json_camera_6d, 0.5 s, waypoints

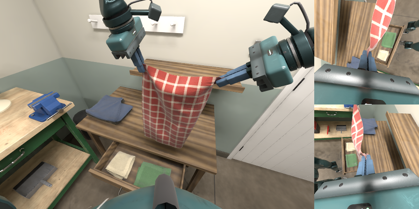R 180 -65 324, -59 24 77, 32 -81 50, 2. L -50 -120 378, 27 55 79, -30 83 -47, 2. Base. Head 3 40. Camera 1439, 0 -77 -64
{"right": {"position": [0.180, -0.065, 0.324], "rotation": [-0.742, -0.539, -0.397, 0.319, -0.806, 0.499], "gripper": 0.002}, "left": {"position": [-0.050, -0.120, 0.378], "rotation": [0.914, 0.115, -0.389, -0.305, 0.827, -0.473], "gripper": 0.002}, "base": [0.000, 0.000, 0.000], "head": [0.052, 0.700]}

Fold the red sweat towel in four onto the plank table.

{"right": {"position": [0.184, -0.033, 0.355], "rotation": [-0.704, -0.603, -0.377, 0.326, -0.745, 0.582], "gripper": 0.000}, "left": {"position": [-0.050, -0.091, 0.411], "rotation": [0.924, 0.123, -0.362, -0.323, 0.757, -0.568], "gripper": 0.000}, "base": [0.000, 0.000, 0.000], "head": [0.052, 0.700]}
